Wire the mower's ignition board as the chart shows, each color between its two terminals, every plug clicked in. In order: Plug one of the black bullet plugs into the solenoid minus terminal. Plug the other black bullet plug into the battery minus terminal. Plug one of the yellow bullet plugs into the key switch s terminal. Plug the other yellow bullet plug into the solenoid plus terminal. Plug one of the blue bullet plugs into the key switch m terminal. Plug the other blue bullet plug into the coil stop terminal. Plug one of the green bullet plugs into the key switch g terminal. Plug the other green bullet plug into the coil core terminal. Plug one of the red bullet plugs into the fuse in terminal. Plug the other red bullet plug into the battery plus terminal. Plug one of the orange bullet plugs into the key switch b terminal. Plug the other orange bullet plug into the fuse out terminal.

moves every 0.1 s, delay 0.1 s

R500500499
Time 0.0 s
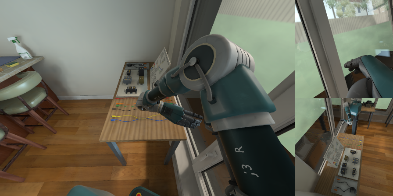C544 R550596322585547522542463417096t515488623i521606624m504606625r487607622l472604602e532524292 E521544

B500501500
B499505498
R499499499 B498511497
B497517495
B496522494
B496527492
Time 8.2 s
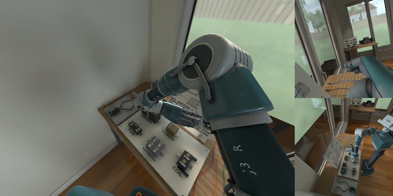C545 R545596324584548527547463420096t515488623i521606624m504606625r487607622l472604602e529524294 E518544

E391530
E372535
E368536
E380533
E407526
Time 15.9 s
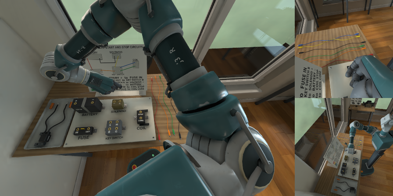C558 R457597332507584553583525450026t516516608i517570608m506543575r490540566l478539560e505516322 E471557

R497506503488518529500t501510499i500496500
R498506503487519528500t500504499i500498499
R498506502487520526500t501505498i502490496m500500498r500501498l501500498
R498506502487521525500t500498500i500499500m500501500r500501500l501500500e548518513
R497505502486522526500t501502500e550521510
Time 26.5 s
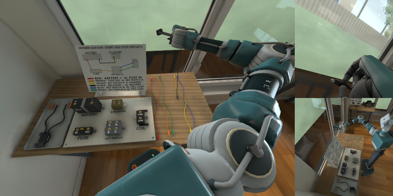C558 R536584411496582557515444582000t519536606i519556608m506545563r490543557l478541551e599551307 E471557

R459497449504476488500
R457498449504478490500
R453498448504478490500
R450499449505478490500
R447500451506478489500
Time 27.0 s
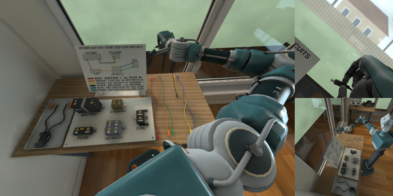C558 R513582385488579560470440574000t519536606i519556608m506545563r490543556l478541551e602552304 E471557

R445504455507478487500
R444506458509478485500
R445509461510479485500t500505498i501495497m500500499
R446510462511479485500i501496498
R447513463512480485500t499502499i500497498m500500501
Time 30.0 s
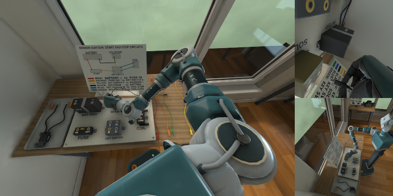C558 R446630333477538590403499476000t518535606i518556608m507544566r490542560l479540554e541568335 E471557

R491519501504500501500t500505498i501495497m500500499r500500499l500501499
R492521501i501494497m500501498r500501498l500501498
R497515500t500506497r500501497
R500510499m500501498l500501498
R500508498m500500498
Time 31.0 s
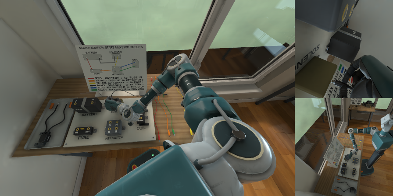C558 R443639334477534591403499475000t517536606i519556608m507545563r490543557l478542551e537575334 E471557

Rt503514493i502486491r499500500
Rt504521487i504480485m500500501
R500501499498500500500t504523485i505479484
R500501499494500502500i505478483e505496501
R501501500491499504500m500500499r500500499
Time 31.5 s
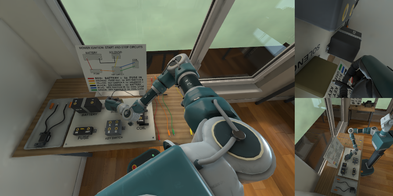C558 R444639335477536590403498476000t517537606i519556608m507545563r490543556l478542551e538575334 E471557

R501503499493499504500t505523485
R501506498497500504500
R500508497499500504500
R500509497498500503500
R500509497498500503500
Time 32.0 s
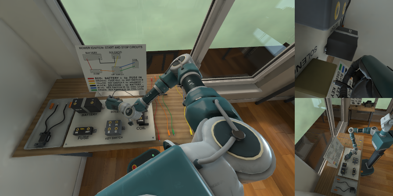C558 R444640335473541587404489476000t517537606i519556608m507545562r490543556l478542551e541576333 E471557

R500510497
R500507497499499501500
R500506497
R500506497499500500500
hold
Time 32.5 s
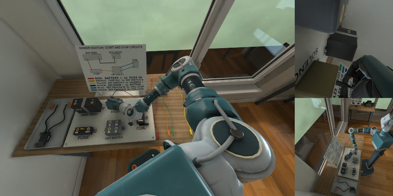C558 R444641335472541587404486475000t516537606i519556608m507545562r490543556l478542551e542578333 E471557

hold
R500503498t504516491i503485490
R500500498t501504498i501496498
R501499497500500500500t500499500i500501500
R501499496t500498500
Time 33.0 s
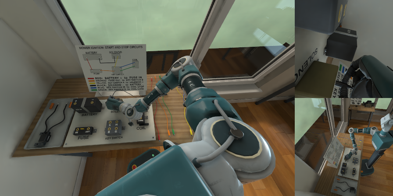C558 R444641335472542586404486476000t516536606i519557608m507545562r490543556l478542551e542577333 E471557

R503498490t500498500i500502500e500500500
R504495483t500497500i499502500e499500500
R505488477t500494501i499508499m500499503r500499502l500499501e500498501
R507483476500499500500t501495501i499507499m500499507r501497503l501498505e503496501
R513489483498496498500t501497500m500499509r500498506l500499503e515491501
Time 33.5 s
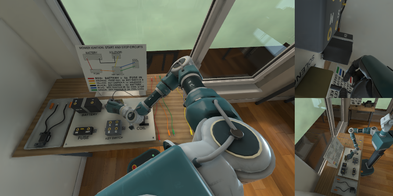C558 R447636326471542586404486475008t516530607i518564608m507544565r490541558l478541552e543577333 E471557

R520498492496492497500t501499499i500501500r500499504l501498506e533490498
R528504496493489496500m500500505r500500503e549488494
R535506496491487495500t501500500r500500502e560487488
R540507499490487494500r500500502l500500502e563484482
R542507503489488493500r500500502
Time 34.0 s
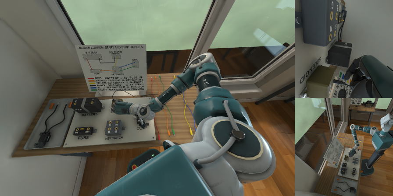C558 R461638324460555574409489459010t517530606i518565608m507543574r490540563l479539558e567570328 E471557

R542507506488490492500r500500502
R541506509488491492500r500500502
R541506512489491491500r500500502
R542507513490492491500
R542506515491492490500
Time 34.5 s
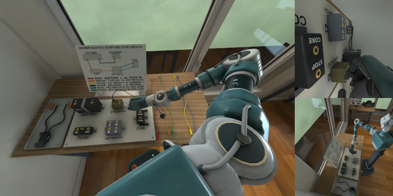C558 R483643328459573554416492447010t518530607i518565608m507543574r490540566l478539559e589559317 E471557

R542507517491491489500e519481485
R541506518491489489500e515490486
R542509518491489487500e513499487
R542508519492488486500
R542509520492488486500
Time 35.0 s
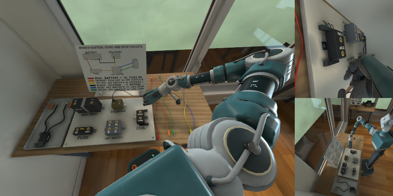C558 R506646337467588534426498432010t518530607i518565608m507543574r490540566l478539559e596554310 E471557

R539507522490487485500
R538508524489486484500
R534507527488485482500
R529507528487486480500
R521505529487488478500
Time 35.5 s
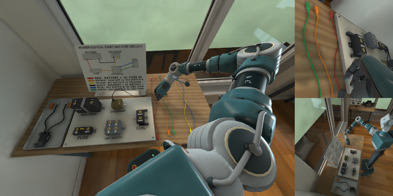C558 R526650348488599509445501416010t518530607i518565608m507543574r490540566l478539559e586553319 E471557

R514504529487490477500
R506503527488492477500e446523527
R500503523489493477500e444530523
R498505515490495479500e446528517
R495504510493496482500e452523512
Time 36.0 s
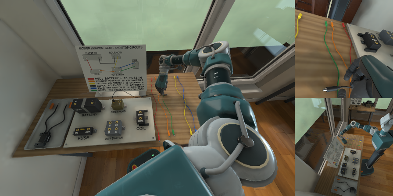C558 R532653360526596487457499410010t518530607i518565608m507543574r490540566l478539559e560562332 E471557

R495502505495497486500
R496501501496498490500
hold
R498500499500500498500
hold
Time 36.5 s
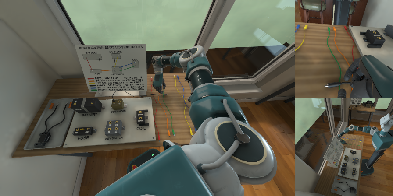C558 R531653361540590482460500408010t518530607i518565608m507543574r490540566l478539559e549567334 E471557

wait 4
R499500497
hold
R500499498
hold
hold
R503504493500496500500t500501499i500499499
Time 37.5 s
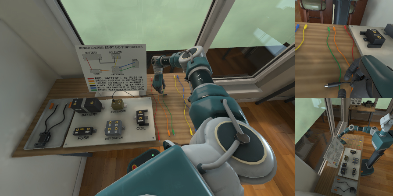C558 R531654361540590482460500408010t518530607i518565608m507543574r490540566l478539559e549567334 E471557

R506510488500493500500t500505498i500496498m500500499r500500498l501500499
R507514487500493500500t500501499i500499499m500500501r500501500l501500500
R506515489500495500500t501504499i501496499m500500499r500500498l501500499
R503514492500497500500t501507498i501493498m500500497r500500497l500500497
R501512496t501508497i502492497r500500497l500500497
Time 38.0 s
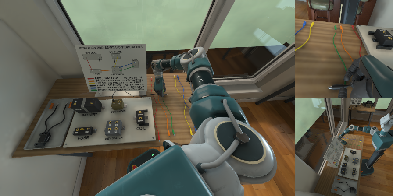C558 R534660357542590486468500405004t518533605i518562606m507543573r490540565l479539559e550569333 E471557

R500509498t499497502i499503502m500500502r500500502l500500502
R500508498t499493503m500500502r500500502l500500502
Rt499492503i498507504m500500503r500500502
R500502499t499496501r500500501l500500501
hold
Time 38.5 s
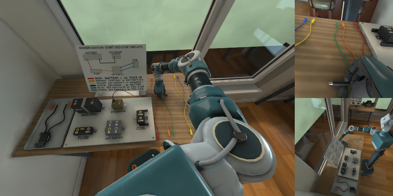C558 R534663357542590486469500405005t518532606i518561606m507543574r490540565l479539559e549572333 E471557

Ri499503502r500500501
Rt499500501i499500502
R502502498t499503501i500497502
R503501498
R503501498t500504500i501496500
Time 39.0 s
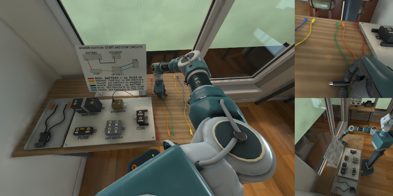C558 R534663357541590486469499405004t518533606i518561608m507543574r490540566l479539559e549572333 E471557

Rt500504500i501495500
Ri501495500
Rt500499499i500499499
Rt500502498i500496498m500500498r500500498l500500499
Rt501505497i501494496m500500497r500500497l501500497
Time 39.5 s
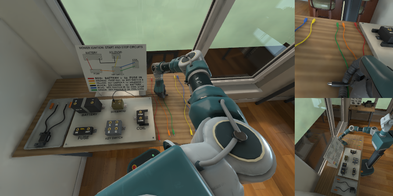C558 R534663357542590486469500405000t518535606i519558608m507543574r490540566l479539559e549571333 E471557

Rm500500497
Rm500500497r500500497l501501497
Rm500500497r500500497l501500498
Rm500500497l500500498
Rt500505498m500500497r500500497l500500498
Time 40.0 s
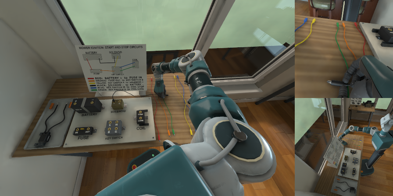C558 R534663357542590486469499405000t518536605i519556607m507543569r490540561l479540555e549572333 E471557

Rm500500497l500500498
Ri501495498
R501500499t500503499i500497499m500500501r500500501l500500501
R502499499t499499500i499502500m500500505r499500503l500500503
R504499498t500496501i499505501m499500506r500500504
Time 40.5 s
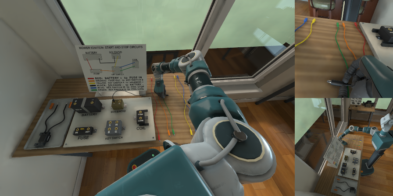C558 R534663357542590486469499405000t518536606i519557607m507543567r491540560l479540554e550571333 E471557

R506499498t500495501i499506501m500500503
R505500498m500500502r500500502l500500502
R502501498i499504501m500500502r500500502
Rl500500502
R500501498m500500502r500500502l500500502
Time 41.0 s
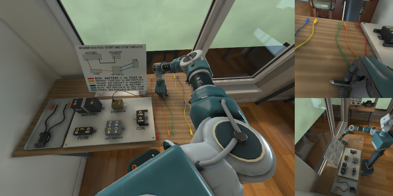C558 R536663357542590486469500405005t518532606i518562607m506543573r490540564l478539558e551571333 E471557

hold
hold
R501501498t499504501i500497501
Ri500496501
hold
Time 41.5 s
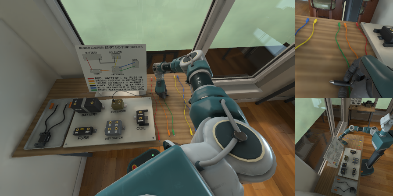C558 R536663357542590486469500405003t518534606i518561608m507543574r490540566l478539559e551571333 E471557

R501501498t500502500i501495500
Rt500502500i501495500
Rt500498499i500498499
Rt500502498i500496498m500500499r500501499l501500499
Rt500505497i501494497m500500497r500500497l501500497
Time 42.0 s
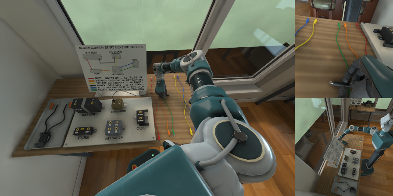C558 R537663357542590486469500405001t518535606i518558608m507543574r490540566l478539559e551571333 E471557

Ri501493497
Rm500500497r500500497
Rm500500497r500500497l500500498
Rt501505498m500500497l500500498
Rm500500497r500500497l501501498
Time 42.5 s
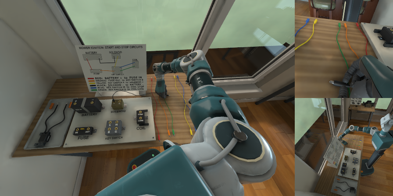C558 R537663357542590486469500405000t518536606i519557607m507543569r491540561l479540555e551571333 E471557

Rm500500497r500500497l501501498
R500497499
R500492498m500500497r499501498l500500498
R500485498i501495498
R499479498t500503499i501497499m500501498l499501498
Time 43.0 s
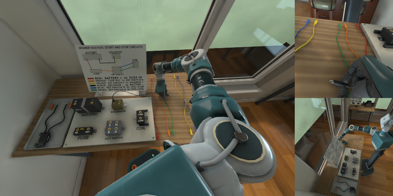C558 R537660356542590486469500405000t518536606i519556607m507543565r490540558l479540552e553569333 E471557

R499480497500496504500t500502499m500501500r500502500l500501500
R498485495499491509500m500501501
R498487493498485514500m500500502r500501501l501500502
R497485491497481517500
R493482489497480521500t500504498
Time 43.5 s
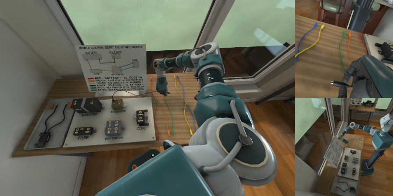C558 R535652354527596491489494401000t518535606i519556608m507544566r490542558l479541553e561562332 E471557

R490480487498480523500t500505498i500496498m500500499l500500499
R485478482500483526500m500501498r500501498
R478475477501487528500t501506497i501495497l500500498
R469475471500493529500i501494497m500501498
R461475468500498527500e524494487
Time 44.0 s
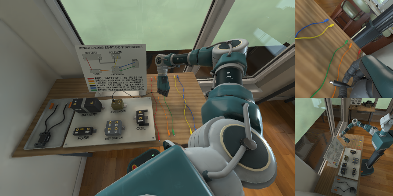C558 R524641345483598493518497402000t518536606i519556607m507545564r490543557l478541552e577556325 E471557

R455477466499503524500t500506497r500500499
R450478465498506522500
R447480465496509519500
R446481466495510517500
R444482468495511515500
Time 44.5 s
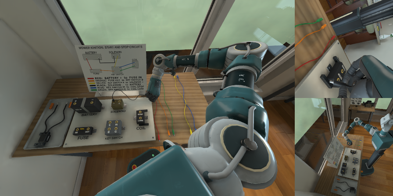C558 R497629328447585495509499400000t518536606i519556607m507545563r490543556l478541551e583556322 E471557

R443483470495511514500e490505506
R441483472495512513500e485504509
R440484475495513512500e483507510
R440485480495514512500e479510511
R439486486496515511500e476510512
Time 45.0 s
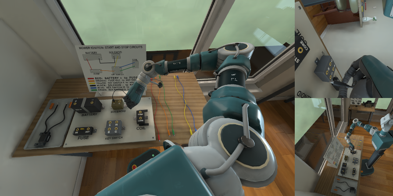C558 R466620316429571502488491401000t518536606i519556607m507545563r490543556l478541551e575559326 E471557

R438488492497516511500e471510513
R437489496498517511500
R438492502500517510500
R440494506501518509500
R443498512504518509500
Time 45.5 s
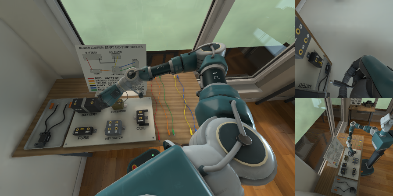C558 R434614316422558522463485408000t518536606i519556607m507545563r490543556l478541551e557562333 E471557

R446502515507517509500
R455507517511515508500
R464511515513512506500
R476512512513509504500
R484511508511506502500
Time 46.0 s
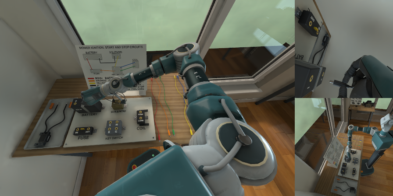C558 R414617325424542549444495417000t518536606i519556607m507545563r490543556l478541551e538564336 E471557

R492507505507503501500t500505497i501495498l500501500
Rt500503498i500497499
Rt500503499i500498499m500499501r500500501l500500501
Rm500499502r500500502l501499502
Ri501497499m500499503r500499502
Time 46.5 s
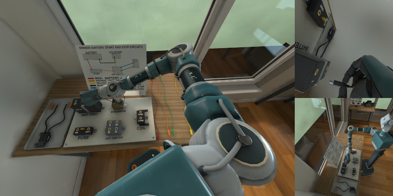C558 R412619327425538554442500419000t518535606i518557608m507544564r490543557l478541552e535565336 E471557

R499500498r500499502
hold
R499501498
hold
hold
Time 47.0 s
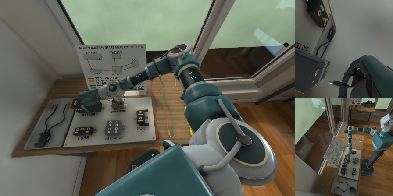C558 R412619327425538554442500419000t518535606i519557608m507544566r490542559l479541553e535565336 E471557

hold
R499509497493500501500t500504498i500496498m500500501l500500501
R499518496487500502500t500506497i500494497m500500499r500501499l500500499
R501521497490500501500t501507497m500501498r499501498
R501515498496500501500t500506497i501494497l500501498
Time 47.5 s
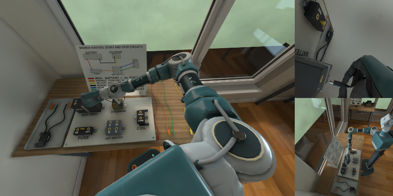C558 R412625326424543549442489420000t518535606i519556608m507544565r490542558l479541553e538577333 E471557

R499510498m500501498r500501498
R499508498
R499504498
Rt501507497
Rt502508496i501493496
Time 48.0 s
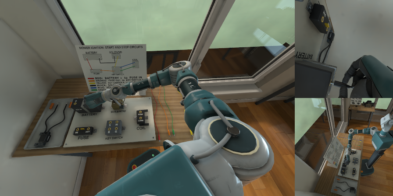C558 R412628326424543549442488420000t517536606i519556608m507545563r490543556l478542551e539582331 E471557

Rt502509495i502492495
Rt503512493i503489493
Rt504519488i504483488
R499501498500500499500t504523484i505479484
R499501497499500497500
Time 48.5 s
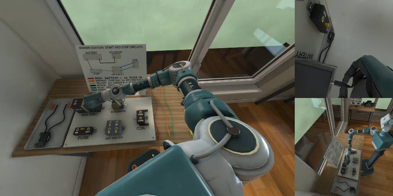C558 R412628326424543549442488420000t517536606i519556608m507545563r490543556l478542551e538581332 E471557

R499501497497500496500
R499503497497500498500
R500505497497500500500
R501507497496500502500
R500508497496500502500
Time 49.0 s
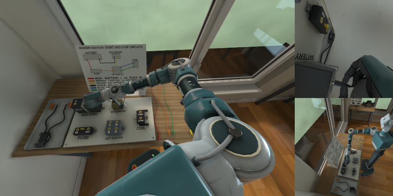C558 R411629326425547547441485420000t516537606i519556608m507545563r490543556l478542551e538581332 E471557

R500509497496500502500
R500509497
R500509497498499500500
R499508497499499500500
Rt506522485i505478483m500500499
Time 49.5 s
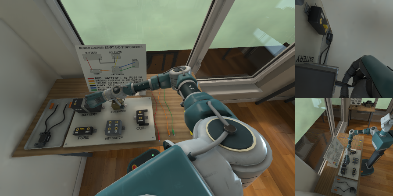C558 R412631327424547544442481421000t515537605i518556608m507545563r490543556l478542551e540587329 E471557

hold
Rt505517490i504482488
R500502497t502506497i501493497m500500501
R500501498t500499500i500501500m500500501
R500500498t500499500
R502500497t500498500i500502500
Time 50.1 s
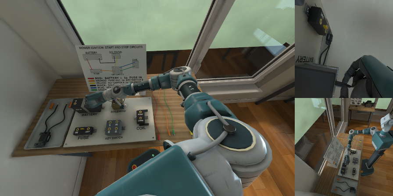C558 R412631326424547544442481421000t515536606i518557608m507545563r490543556l478542551e540587329 E471557

R507498493t500497500i499502500
R513495489t500494500i499507500m500499502r500499501l500499501
R518487486t501495501m500499505r500499502l500500503
R520482485499501501500t502497500i500504499m500498507r500497504l500498505
R519479491495505503500t502499500m499499507r500498506l500499503
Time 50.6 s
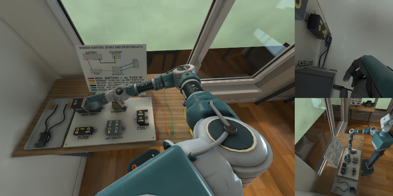C558 R418627322424547544442481421009t515530606i518564608m507544567r490542558l478541553e547582331 E471557

R519481498491509506500m499500505r500500504l501497504
R522480504488512509500m500500504r500500504l501499503
R528479507486514511500
R535476509484518512500l500500502e545523473
R540476510482520513500r500500502e546519470
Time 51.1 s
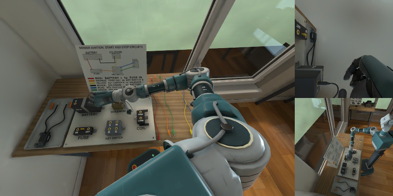C558 R431617323426546550433458439009t517530606i518564608m507543574r490540564l479539558e565589322 E471557

R542477511481522514500l500500501
R543482512481523513500
R545486514482524513500
R546489516482525512500e533499474
R546494518483526512500e528494479
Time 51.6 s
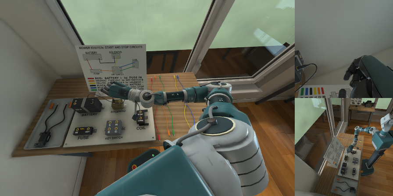C558 R454608331438549561431429488009t517530606i518564608m507543574r490541566l479539560e585593308 E471557

R546498520484526512500e524492482
R546502523485526512500e521493484
R546505525486526511500e517492487
R546508527487526510500
R547511528487527510500
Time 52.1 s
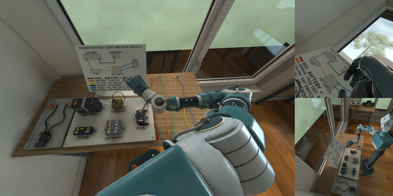C558 R479609343458558570452420537009t517530606i518564608m507543574r490541566l479539560e595589300 E471557

R548514529488528510500
R548515529490528510500
R548516529491527510500e505496496
R548516528491526510500e503495498
R548517528492527510500e502499498
